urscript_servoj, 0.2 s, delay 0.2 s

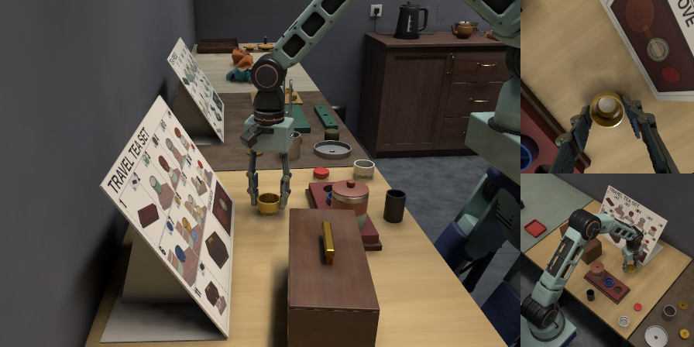R joints -5 49 -13 92 15 41 -84, 571 -35 38, 0 0 -100, 94 -35 0, 53. Torso joints 392. Base. Camera 659 846 518, -7 -90 -43, -100 8 0
servoj([-0.0893, 0.8485, -0.2206, 1.6003, 0.2568, 0.7230, -1.4679])
rq_move(158)
set_torso([0.392])
set_base([0.000, 0.000, 0.0000])

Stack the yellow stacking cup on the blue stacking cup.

servoj([-0.0902, 0.8386, -0.2219, 1.6021, 0.2537, 0.7303, -1.4658])
rq_move(176)
